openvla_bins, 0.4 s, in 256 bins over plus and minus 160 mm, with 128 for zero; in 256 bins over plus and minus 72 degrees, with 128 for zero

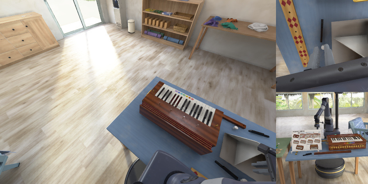R 535 344 450, -1 63 78, 44 -70 57, 14. Base. Camera 775, 0 -63 -78

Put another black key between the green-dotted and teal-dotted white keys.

131 173 173 127 144 147 32 128 128 128
